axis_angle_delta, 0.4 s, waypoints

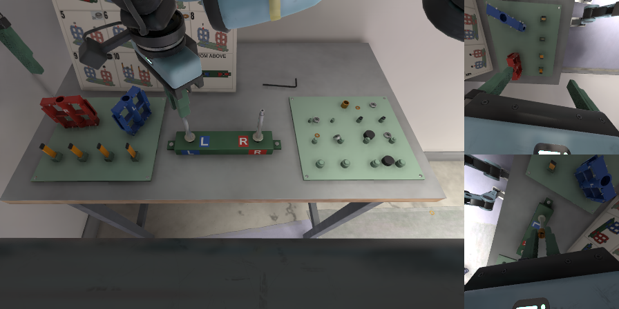R 467 95 132, 0 1 -100, 76 65 0, 15. L 433 331 198, 0 1 -100, -99 17 1, 110. Base. Head 0 60. Camera 191 0 437, 50 0 -87, 0 -100 0

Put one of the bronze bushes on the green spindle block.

right position: 0.0 0.0 -1.0; gripper: 0.0
left position: 0.0 0.0 0.0
head: 0.1 -0.1
